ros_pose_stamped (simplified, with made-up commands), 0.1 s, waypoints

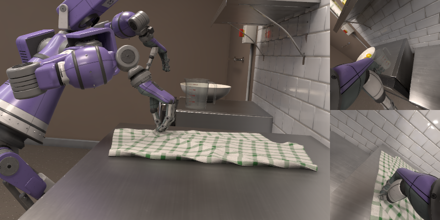R 112 -558 928, 1 -1 -100, 63 -78 2, 0, tips 15 42 125, 22 52 126, 2 49 125, -13 47 122. L 475 -96 1074, 0 0 -100, -100 0 0, 96, tips 15 12 123, 21 -106 124, 4 -106 125, -13 -107 122. Camera -613 -1390 1144, 66 74 -15, 75 -66 6
right_pose: {position: {x: 0.1115, y: -0.5583, z: 0.9284}, orientation: {x: 0.943, y: 0.333, z: 0.003, w: 0.008}}
right_gripper: {position: 0.0000}
right_thumb: {thumb_x: 0.0151, thumb_y: 0.0417, thumb_z: 0.1248}
right_index: {index_x: 0.0217, index_y: 0.0524, index_z: 0.1262}
right_middle: {middle_x: 0.0018, middle_y: 0.0488, middle_z: 0.1250}
right_ring: {ring_x: -0.0129, ring_y: 0.0474, ring_z: 0.1220}
left_pose: {position: {x: 0.4754, y: -0.0956, z: 1.0736}, orientation: {x: 0.708, y: -0.707, z: 0.000, w: 0.000}}
left_gripper: {position: 0.0960}
left_thumb: {thumb_x: 0.0151, thumb_y: 0.0120, thumb_z: 0.1231}
left_index: {index_x: 0.0211, index_y: -0.1057, index_z: 0.1242}
left_middle: {middle_x: 0.0040, middle_y: -0.1062, middle_z: 0.1253}
left_ring: {ring_x: -0.0125, ring_y: -0.1069, ring_z: 0.1216}

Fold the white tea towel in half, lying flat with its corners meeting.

right_pose: {position: {x: 0.1084, y: -0.5562, z: 0.9454}, orientation: {x: 0.943, y: 0.333, z: 0.002, w: 0.008}}
right_thumb: {thumb_x: 0.0197, thumb_y: 0.0767, thumb_z: 0.1055}
right_index: {index_x: 0.0187, index_y: 0.0296, index_z: 0.1152}
right_middle: {middle_x: 0.0046, middle_y: 0.0397, middle_z: 0.1198}
right_ring: {ring_x: -0.0129, ring_y: 0.0480, ring_z: 0.1220}
left_pose: {position: {x: 0.4754, y: -0.0958, z: 1.0736}, orientation: {x: 0.708, y: -0.707, z: 0.000, w: 0.000}}
